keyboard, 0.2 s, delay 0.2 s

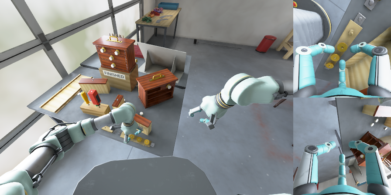R 241 461 316, -17 95 27, -52 -32 79, 40, tips 0 -28 146, 24 14 147, -24 14 146. L -94 686 322, 0 100 0, -66 0 75, 43, tips 0 30 133, 25 -15 132, -26 -15 133. Base. Head -4 47. Camera 1510, 0 73 68, 100 0 0

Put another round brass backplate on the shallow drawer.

R> x2 thumb 0 1 0 index -4 -2 0 middle 2 -1 -1 L> f12 w1 x1
